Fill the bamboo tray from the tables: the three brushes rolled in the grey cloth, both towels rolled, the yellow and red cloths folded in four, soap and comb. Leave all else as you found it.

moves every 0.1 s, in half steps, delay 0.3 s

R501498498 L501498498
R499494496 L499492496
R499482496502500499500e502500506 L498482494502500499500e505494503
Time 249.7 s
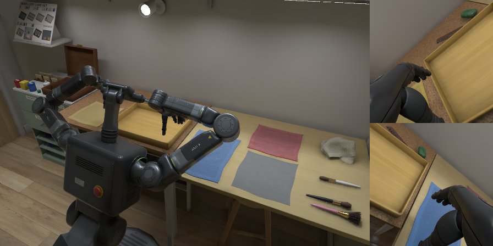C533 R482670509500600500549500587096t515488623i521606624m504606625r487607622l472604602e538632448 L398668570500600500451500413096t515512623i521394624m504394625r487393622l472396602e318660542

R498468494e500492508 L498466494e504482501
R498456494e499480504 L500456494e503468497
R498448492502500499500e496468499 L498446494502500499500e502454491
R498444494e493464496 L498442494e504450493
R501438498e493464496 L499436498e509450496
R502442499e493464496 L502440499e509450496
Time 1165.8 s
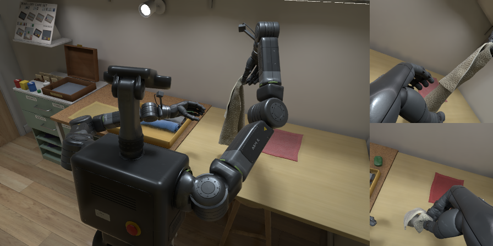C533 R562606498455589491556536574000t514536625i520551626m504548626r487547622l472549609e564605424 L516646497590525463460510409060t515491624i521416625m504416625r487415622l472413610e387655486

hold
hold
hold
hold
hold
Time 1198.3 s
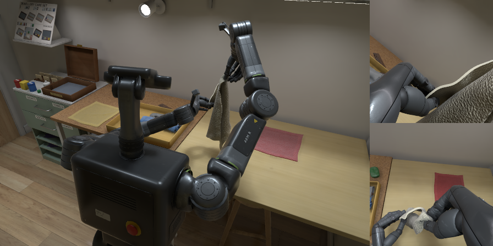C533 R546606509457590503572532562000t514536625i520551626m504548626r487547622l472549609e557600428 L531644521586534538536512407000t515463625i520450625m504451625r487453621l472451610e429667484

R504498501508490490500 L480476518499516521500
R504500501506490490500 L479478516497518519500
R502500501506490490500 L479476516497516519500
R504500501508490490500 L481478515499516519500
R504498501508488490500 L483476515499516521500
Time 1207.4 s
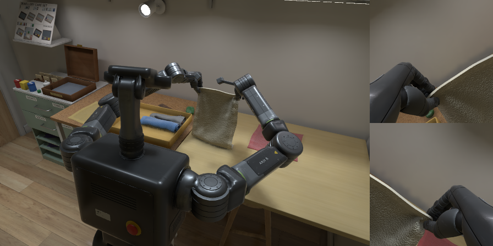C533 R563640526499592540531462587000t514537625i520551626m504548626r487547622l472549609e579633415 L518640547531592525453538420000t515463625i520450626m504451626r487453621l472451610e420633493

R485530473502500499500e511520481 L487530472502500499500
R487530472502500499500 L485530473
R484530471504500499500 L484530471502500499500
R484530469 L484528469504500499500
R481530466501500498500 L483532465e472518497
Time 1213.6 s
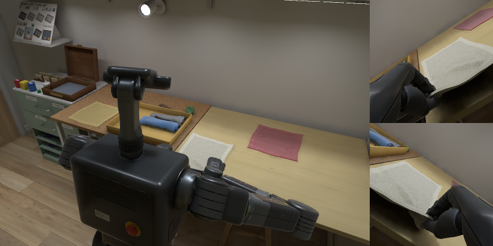C533 R526701460498593537532466589000t515537625i520551626m504548626r487547622l472549609e586669377 L482701481530593522453534419000t515463625i520450626m504451626r487453621l472451610e380671476

R490500484490500503500 L490502484491500504500
R490502484491500504500 L490502484491500504500
R492502486491500504500e503492505 L490500484491500504500
R492502486491500504500 L492500486491500504500
R493500489 L494500491
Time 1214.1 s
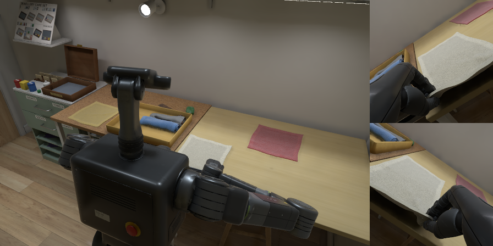C533 R524702457495595530533473591000t514537625i520551626m504548626r487547622l472549609e586670378 L480702477527595515452527417000t515463625i520450626m504451625r487453621l472451610e380671476

R497498495
hold
L499498498
hold
hold
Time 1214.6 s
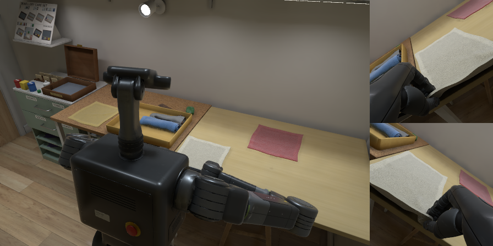C533 R522702454492597525533479592000t514537625i520551626m504548626r487547622l472549609e586669379 L478702475524597510451521415000t515463625i520450626m504451625r487453621l472451610e380670476

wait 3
R502494506489500505500 L503494505489500505500
R504488514478500510500 L505488513478500510500
R503484520472500511500 L509484518472500511500e515466525
R503486520472500511500 L506486517474502511500
R505490517476500510500 L506490517476500510500
R508494514480500509500 L506494515480500509500
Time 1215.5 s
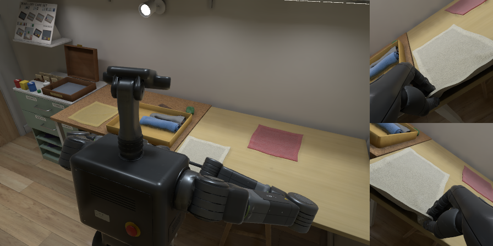C533 R522701455488598516534489593000t514537625i520551626m504548626r487547622l472549609e586667381 L478701476520598501451511414000t515463625i520450626m504451625r487453621l472451610e381669478

R508498514484500508500 L508496514482500509500
R508498516484500508500 L508498514484500508500
R508500514484500508500 L508498516483500506500
R508496516484500508500 L508498516483500506500
R508498514483500506500 L508500516484500508500
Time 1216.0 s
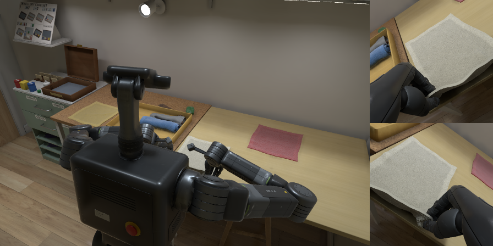C533 R524700459479598496534511593000t514536625i520551626m504548626r487547622l472549609e586663388 L480700479510598481450488414000t515463625i520450626m504451625r487453621l472451610e386663482

R508498514483500506500 L508498514484500508500
R508502514485500506500 L508502514485500506500
R508504514487500505500 L506504515487500505500
R506506515487500505500 L508506514489500505500
R506506515487500505500 L508504514489500505500
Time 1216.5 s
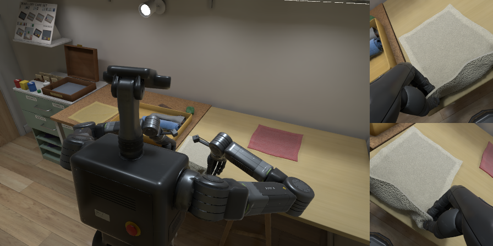C533 R526700463473595483533525591000t514536625i520551626m504548626r487547622l472549609e586661392 L482700483504595468451474416000t515463625i520450626m504451625r487453621l472451610e389662484

R508506514487500505500 L508506514487500505500
R508506514489500505500e496494516 L506506515487500505500
R508506514489500507500e496494516 L508506514487500505500
R506506515489500507500 L506506515489500505500
R507506511491500504500 L505508513493500504500
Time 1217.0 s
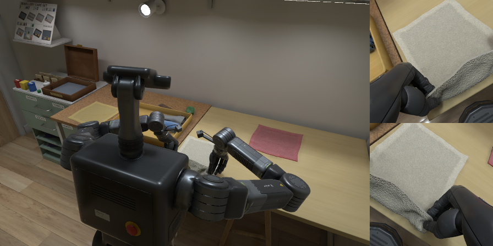C533 R528702467468590472531538587000t514536625i520551626m504548626r487547622l472549609e584661396 L484702487499590457453462420000t515463625i520450626m504451625r487453621l472451610e394662486

R504506509 L504508509497500503500
R504506507498500501500 L504506507498500501500
R504506507498500501500 L503506505498500501500
R504506507 L504508507498500501500
R504508507498500501500 L504508507
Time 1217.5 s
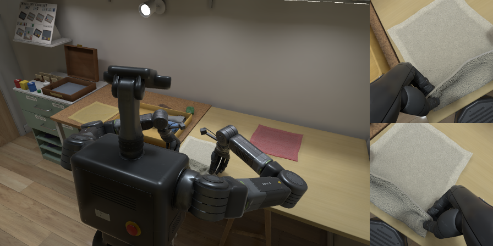C533 R529704470465587466530545584000t514536625i520551626m504548626r487547622l472549609e583661399 L486704490497587451454455423000t515463625i520450626m504451625r487453621l472451610e398662486

R504508507498500501500 L504506507498500501500
R503506505498500501500 L504506507498500501500
R501504504
hold
hold
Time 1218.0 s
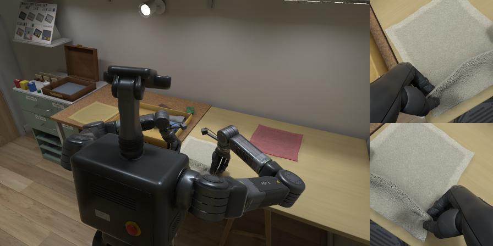C533 R530706471464586465529546584000t514536625i520551626m504548626r487547622l472549609e582661400 L487706491496586450454454424000t515463625i520450626m504451625r487453621l472451610e399663486

hold
hold
R500498500506500498500t502518494i500491497m500497498r500503501l499503500 L500498500506500498500t501484494i500509496m500501498r500497501l499497500
R500496500513500495500t501502498i501506501m499511501r499512501l498514502 L500498500511500495500t500499499i501493501m499489501r500490501l497489502e487496499
R499496498517500494500t501484499i501522501m499527502r499528501l499526501 L500498500516500492500t500517500i501477501m500474502r499475502l498476501
R499498498517500494500t500478499i500526500m500527501r499529500l501527500 L499496498516500492500t499524500i500474500m500472501r500474501l500475500
